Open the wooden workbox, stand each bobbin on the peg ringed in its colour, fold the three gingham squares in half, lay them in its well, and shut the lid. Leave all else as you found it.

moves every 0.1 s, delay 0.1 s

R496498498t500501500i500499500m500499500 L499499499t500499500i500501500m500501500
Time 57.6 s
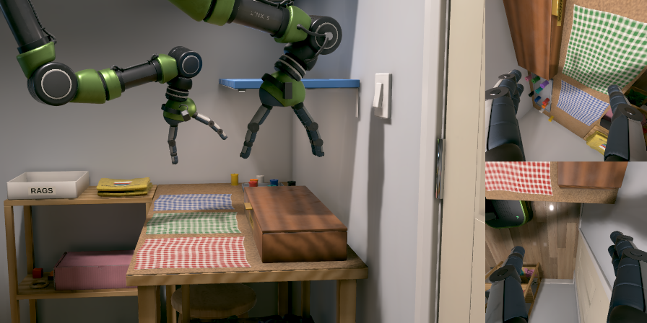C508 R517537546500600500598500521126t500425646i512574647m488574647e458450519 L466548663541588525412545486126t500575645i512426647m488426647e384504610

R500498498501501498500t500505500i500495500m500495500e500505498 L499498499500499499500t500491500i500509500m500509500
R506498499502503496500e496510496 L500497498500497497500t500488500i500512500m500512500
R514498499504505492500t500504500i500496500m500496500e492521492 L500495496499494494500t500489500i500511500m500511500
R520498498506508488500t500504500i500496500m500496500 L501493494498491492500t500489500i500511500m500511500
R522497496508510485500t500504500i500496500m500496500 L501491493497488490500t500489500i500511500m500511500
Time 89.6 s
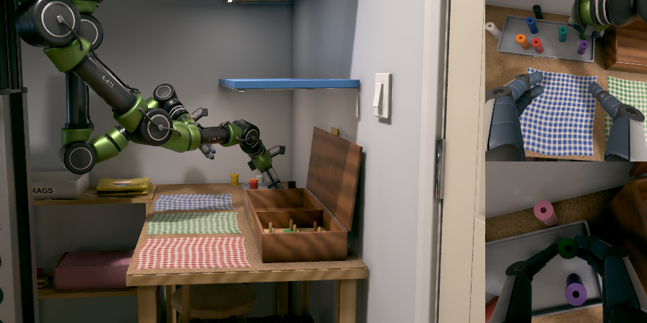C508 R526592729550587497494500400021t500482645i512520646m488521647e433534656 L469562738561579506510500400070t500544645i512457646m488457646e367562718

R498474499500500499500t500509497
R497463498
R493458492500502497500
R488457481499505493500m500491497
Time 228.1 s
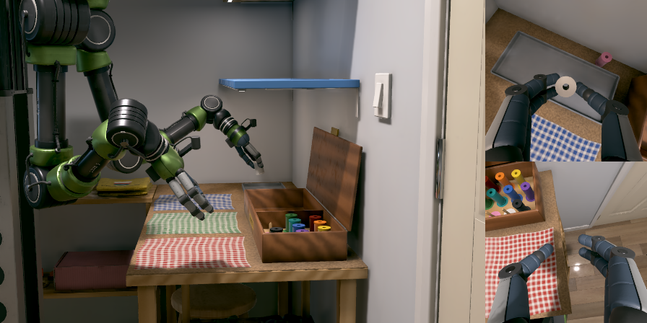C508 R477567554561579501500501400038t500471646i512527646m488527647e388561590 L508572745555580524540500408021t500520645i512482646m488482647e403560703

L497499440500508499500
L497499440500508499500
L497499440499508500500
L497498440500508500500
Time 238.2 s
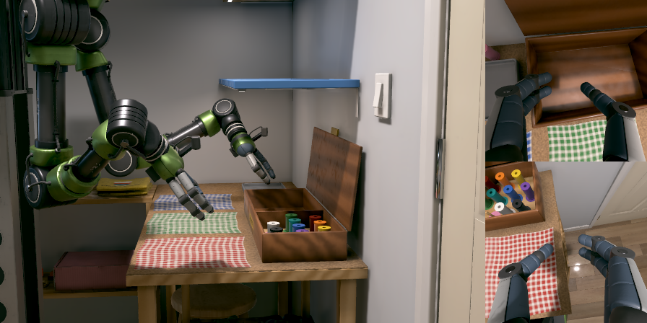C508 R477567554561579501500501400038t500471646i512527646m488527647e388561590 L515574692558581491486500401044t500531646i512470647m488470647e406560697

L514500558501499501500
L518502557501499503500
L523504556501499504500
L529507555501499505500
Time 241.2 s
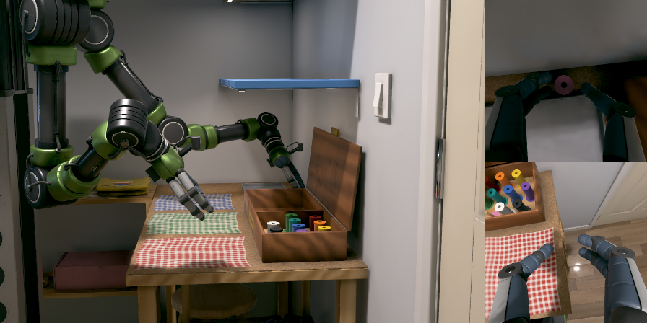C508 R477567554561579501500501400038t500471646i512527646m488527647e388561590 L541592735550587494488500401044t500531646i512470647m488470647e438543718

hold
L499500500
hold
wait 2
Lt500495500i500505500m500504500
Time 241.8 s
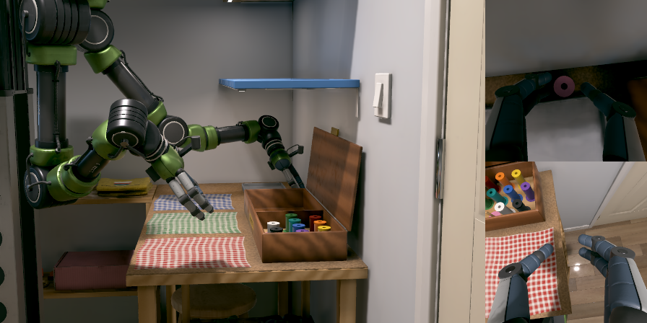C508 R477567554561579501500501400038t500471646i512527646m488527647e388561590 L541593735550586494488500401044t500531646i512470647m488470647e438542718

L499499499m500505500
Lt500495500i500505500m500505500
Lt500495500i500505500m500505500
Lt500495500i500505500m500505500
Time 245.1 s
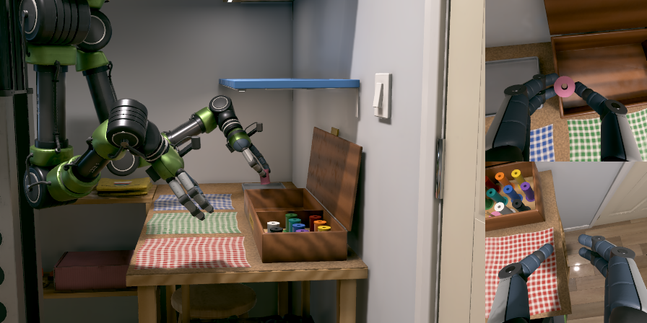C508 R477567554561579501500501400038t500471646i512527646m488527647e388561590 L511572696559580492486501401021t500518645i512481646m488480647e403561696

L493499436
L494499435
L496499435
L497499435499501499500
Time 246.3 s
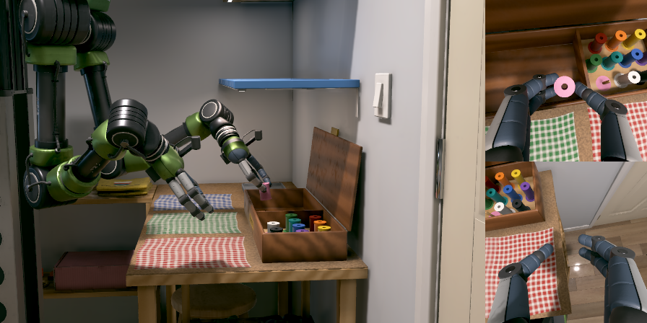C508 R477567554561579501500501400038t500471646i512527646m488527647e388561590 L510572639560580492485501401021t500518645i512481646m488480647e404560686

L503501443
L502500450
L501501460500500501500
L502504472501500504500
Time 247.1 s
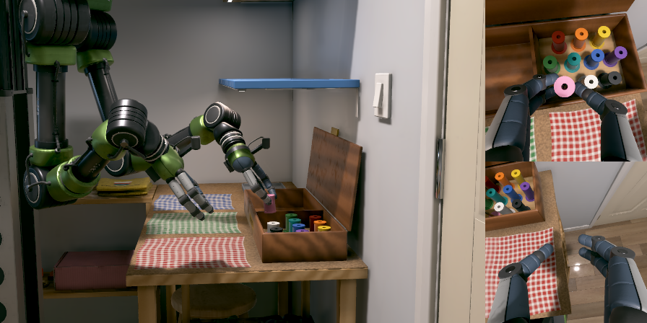C508 R477567554561579501500501400038t500471646i512527646m488527647e388561590 L512576615553584492484501401021t500518645i512481646m488480647e414557677

hold
hold
Li500509497m500510496
hold
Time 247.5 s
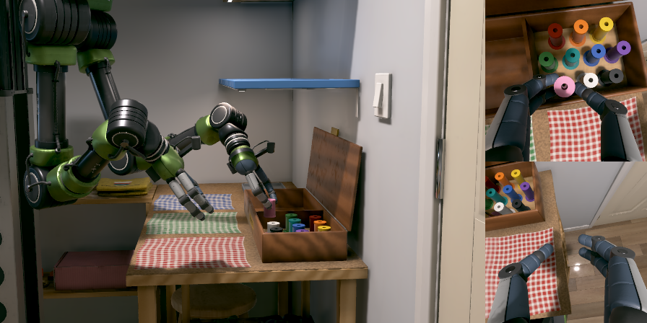C508 R477567554561579501500501400038t500471646i512527646m488527647e388561590 L512577615549587492484500401021t500518645i512481646m488480647e416556676

hold
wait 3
L499500502
hold
hold
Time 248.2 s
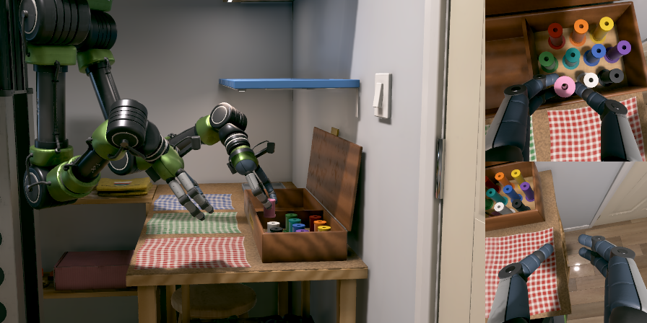C508 R477567554561579501500501400038t500471646i512527646m488527647e388561590 L512577615549587492484500401021t500519645i512481646m488480646e416556676

L500499501
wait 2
L500500500
L501502500
L501504500
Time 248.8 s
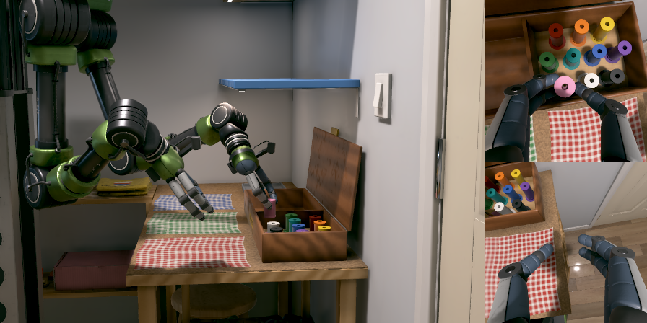C508 R477567554561579501500501400038t500471646i512527646m488527647e388561590 L512577615549587492484500401021t500519645i512481646m488480646e416556676

L501505500
L500506500500499500500
L499506500
L499507501
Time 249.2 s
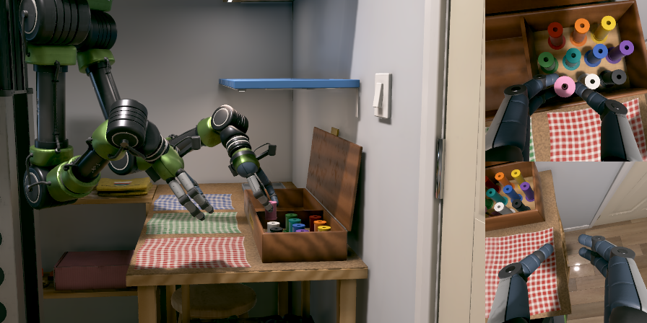C508 R477567554561579501500501400038t500471646i512527646m488527647e388561590 L513579615549587492484500401021t500519645i512481646m488480646e416556676

L499507501
L499507501
L499506501
L499506501
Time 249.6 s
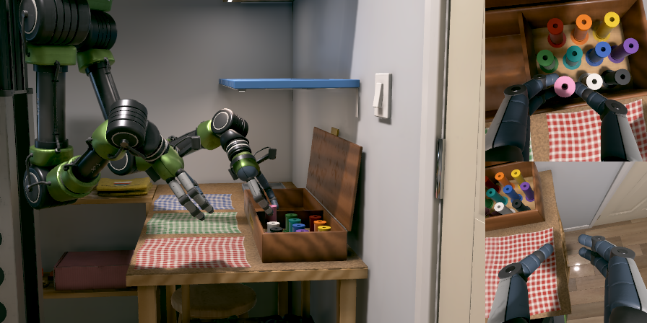C508 R477567554561579501500501400038t500471646i512527646m488527647e388561590 L513582615549587493484500401021t500519645i512481646m488480646e415556677

L499506501
L499506500
L499506500
L499505500
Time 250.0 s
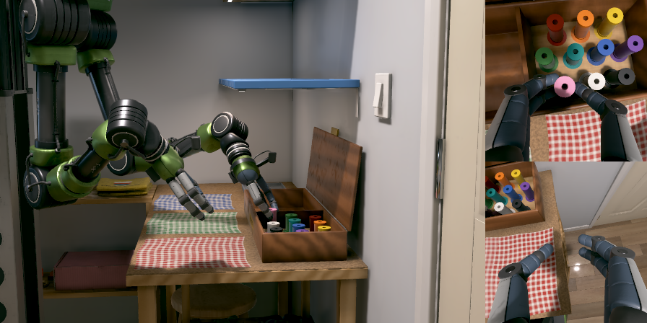C508 R477567554561579501500501400038t500471646i512527646m488527647e388561590 L513584615549587493484500401021t500519645i512481646m488480646e415557677

hold
L499501501
hold
hold
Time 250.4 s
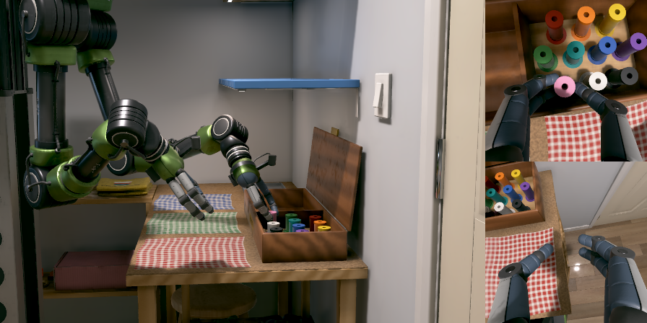C508 R477567554561579501500501400038t500471646i512527646m488527647e388561590 L513585615549587493484500401021t500519645i512481646m488480646e414557677

Lt500495499i500505499m500505499
Lt500499500i500501500m500501500
Lt500501500i500499500m500499500
Lt500502500i500497500m500497500
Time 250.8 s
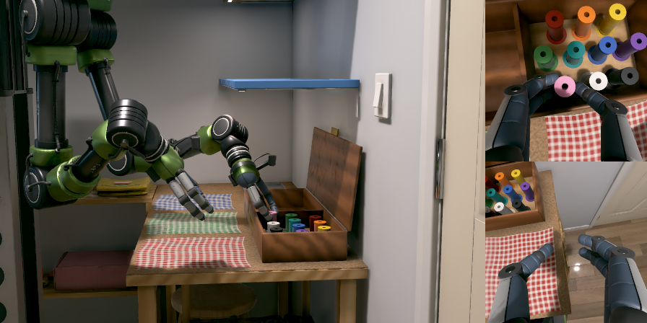C508 R477567554561579501500501400038t500471646i512527646m488527647e388561590 L513585615549587493484500401023t500520646i512480647m488479646e414557677

Lt500503500i500496500m500496500
Lt500503500
Lt500504500i500497500
hold
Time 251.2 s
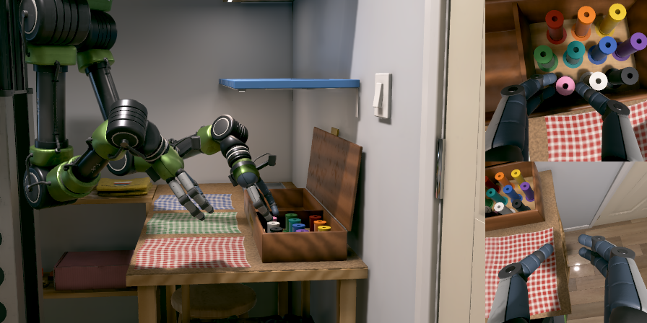C508 R477567554561579501500501400038t500471646i512527646m488527647e388561590 L513585615549587493484500401030t500523646i512477647m488476647e414557677

hold
Lt500501500
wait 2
L498489500t500506500i500494500m500494500
L497479500
L493473500500502499500
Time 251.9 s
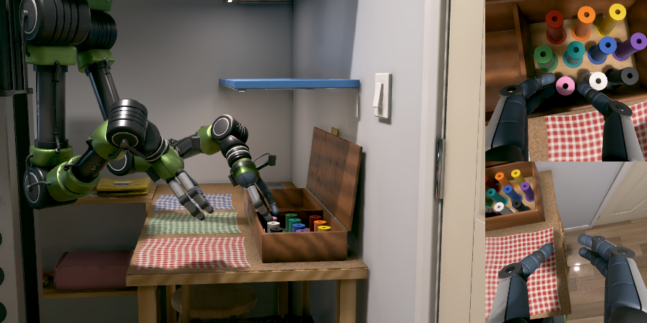C508 R477567554561579501500501400038t500471646i512527646m488527647e388561590 L513584615549587493484500401038t500528646i512473647m488472647e415557677

L487474501500503499500
L479481504499505497500
L471488506499507496500
L462493510498508496500
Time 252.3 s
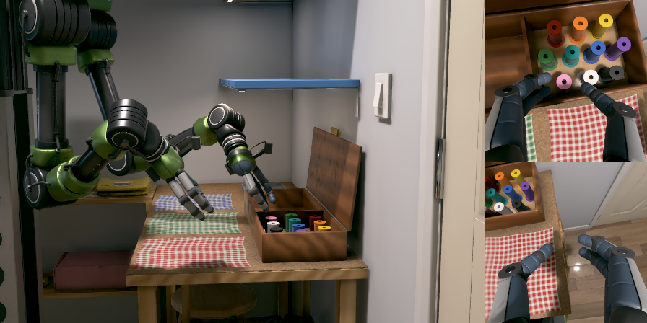C508 R477567554561579501500501400038t500471646i512527646m488527647e388561590 L509577615550586491481500402045t500531646i512470647m488469647e412558678

L453496513498509496500
L443497516498509495500
L436498518499509495500
L439499518499508496500
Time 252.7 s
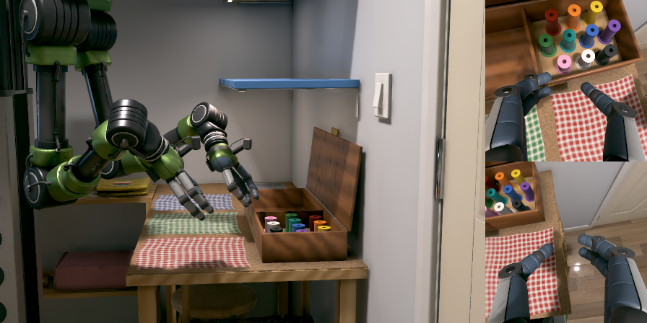C508 R477567554561579501500501400038t500471646i512527646m488527647e388561590 L495575619553583484472500404045t500531646i512470647m488469647e398561686

L448499516499506497500
L465499511499504498500
hold
hold
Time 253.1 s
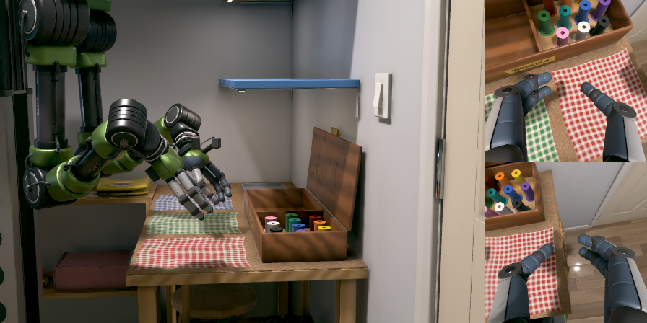C508 R477567554561579501500501400038t500471646i512527646m488527647e388561590 L480575623555581480466500406045t500531646i512470647m488469647e386562692

hold
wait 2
L499500501
hold
Re498496502 Le499496501
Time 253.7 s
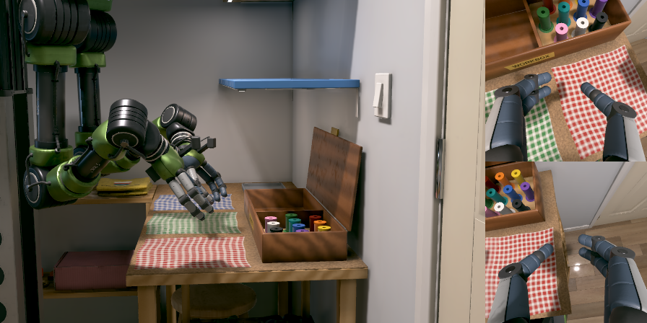C508 R477567554561579501500501400038t500471646i512527646m488527647e388561590 L479575623555581479465500406045t500531646i512470647m488469647e385562693

R499500500e497492503 Le498493501
Re496488504 L499500500e496489502
Re495486505 Le496486503
Re494483505 Le495484503
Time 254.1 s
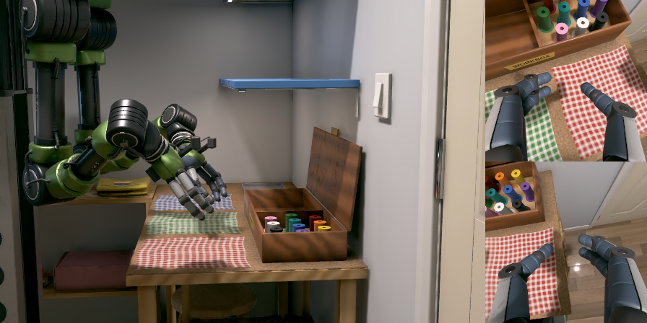C508 R477567554561579501500501400038t500471646i512527646m488527647e387560590 L479575623555581480465500406045t500531646i512470647m488469647e385560693

Re494481506 Le495482503
R499500501e493478506 Le494479503
R499500501e493476507 L499500501e494477504
Re493474507 Le494475504
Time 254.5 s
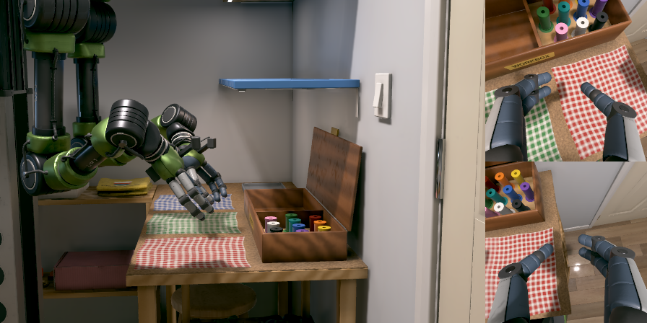C508 R477567554561579501500501400038t500471646i512527646m488527647e385552593 L479575623555581479465500406045t500531646i512470647m488469647e383553694

Re494472506 Le494473504
Re494471506 Le495472503
Re494470506 Le495471503
Re495470505 L499500500e496471502
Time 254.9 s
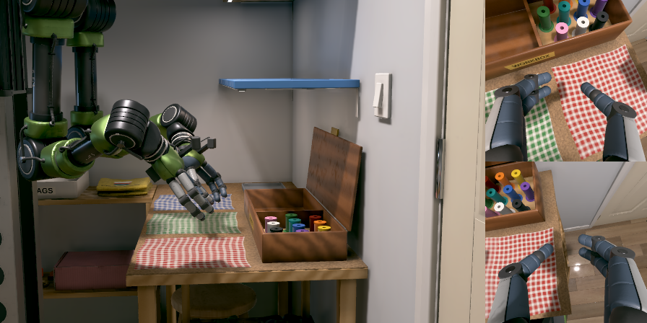C508 R477567554562579501500501400038t500471646i512527646m488527647e383544594 L479575624555581480465500406045t500531646i512470647m488469647e381545695

Re495470505 Le497471502
Re496470504 Le497471502
Re497470503 Le498471501
Re497470503 Le498471501
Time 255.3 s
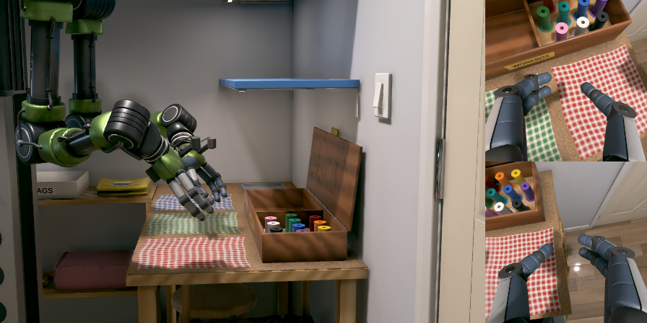C508 R477567554562579501500501400038t500471646i512527646m488527647e382534596 L479575623555581479465500406045t500531646i512470647m488469647e380536696

Re498470502 Le499471501
Re498470502 Le500471500
Re499470501 Le500471500
Re500471500 Le501471499
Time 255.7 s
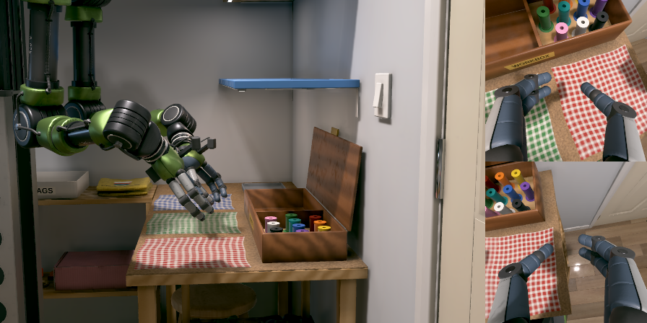C508 R477567554562579501500501400038t500471646i512527646m488527647e381525596 L479575623555581479465500406045t500531646i512470647m488469647e380527696

Re500471500 Le502471499
Re501471499 L499499501e502471499
Re501471499 Le503471498
R499499500e502471498 Le504471498
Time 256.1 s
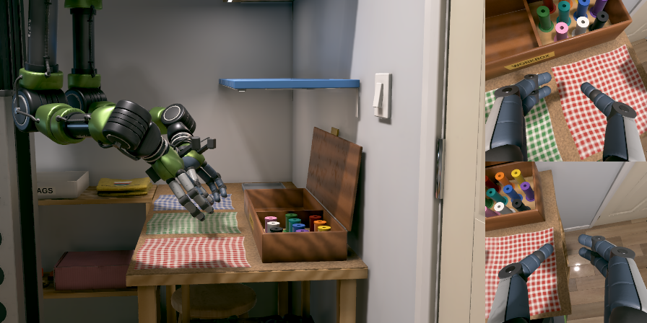C508 R477567554562579501500501400038t500471646i512527646m488527647e381516596 L479575623555581479465500406045t500531646i512470647m488469647e381518696

Re502475498 Le504475498
Re502479498 Le504479498
Re501484499 L499498500e503484498
R499498500e501487499 L499498500e502487499
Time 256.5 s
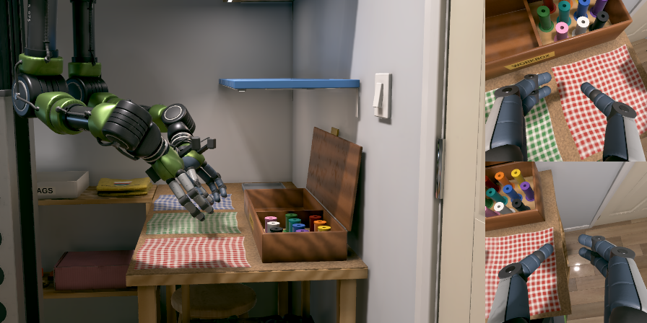C508 R477567554561579501500501400038t500471646i512527646m488527647e382511596 L479575623555581479465500406045t500531646i512470647m488469647e382512695

Re501490499 Le502490499
hold
hold
hold
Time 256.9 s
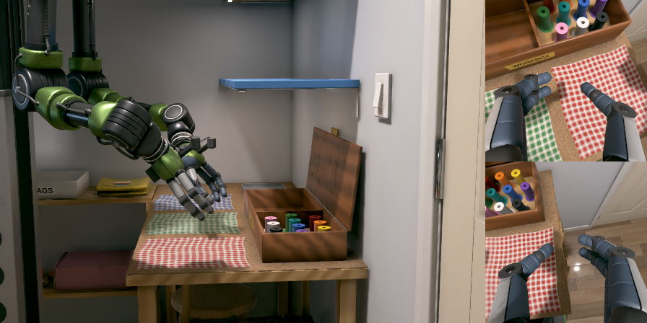C508 R477567554561579501500501400038t500471646i512527646m488527647e382507595 L479575623555581479465500406045t500531646i512470647m488469647e382509695

hold
R499500502499497501500t500497500i500504500m500504500 L498500501501502501500
R498502503498494502500 L497501501502504502500
R497505504496489503500m500503500 L496503500504508503500
R497508505495485505500 L496505500505511504500
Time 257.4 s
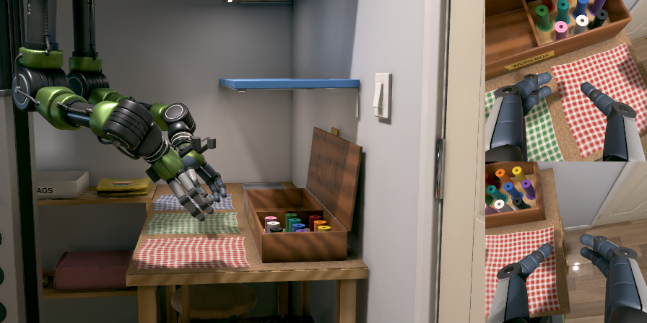C508 R477568554560580502505499400044t500469646i512530646m488530647e383507594 L478576623553582479462501408045t500531646i512470647m488469647e383509694

R497510506494482506500 L495506500506513504500
R497511507494481506500 L495507500507513504500
R496511507493480506500 L494507500507514505500
R496510507493480506500 L494507500507514505500
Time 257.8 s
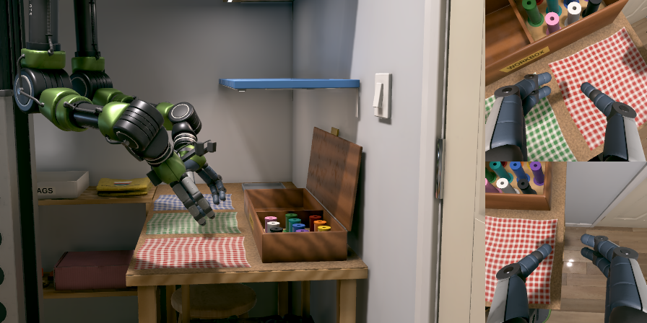C508 R476571556554584508524493403045t500469646i512530646m488530647e386508591 L476578623546586478450505414045t500531646i512470647m488469647e386509692

R496510507493480507500 L495507500506514505500
R497510507493481507500 L494508501507514505500
R496511507493481507500 L495507500507514505500
R496511507493481506500 L495507500507514505500
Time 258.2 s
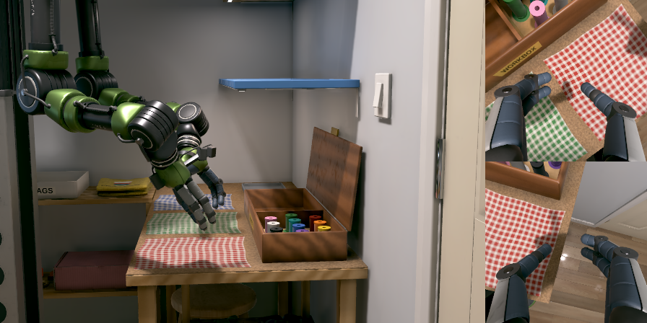C508 R475574558547587512542489410045t500469646i512530646m488530647e388508588 L475580623539589477438507422045t500531646i512470647m488469647e390509690

R496510507493481506500 L494507500507514505500
R496510507494480506500 L494507500506514505500
R497510508494480506500 L494507500506513505500
R497510508494480507500 L494507500507514505500
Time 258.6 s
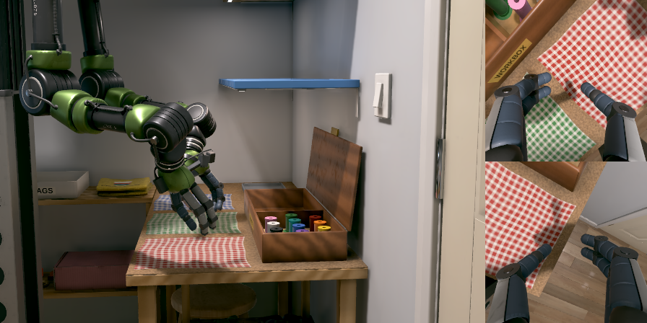C508 R474578560539591514561486422045t500469646i512530646m488530647e391509585 L474583623531593479427509432045t500531646i512470647m488469647e395508688

R497511508493481507500 L494507500507514505500
R497511507493481506500 L494507500507514505500
R497511508493481506500 L494507500507514505500
R496510508493480506500 L495507500506514505500
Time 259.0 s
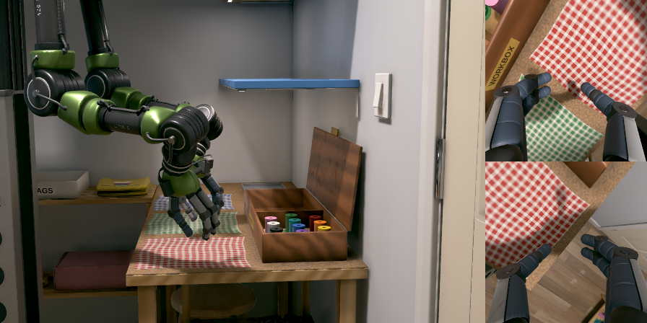C508 R473582563528595514578486439045t500469646i512530646m488530647e395509582 L472586623522596482416509446045t500531646i512470647m488469647e401507684

R497510508493480506500 L494507500507514505500
R496510508493480506500 L495507500507513505500
R496511508493481507500 L494507500507513505500
R497511508493481506500 L494508500507514505500
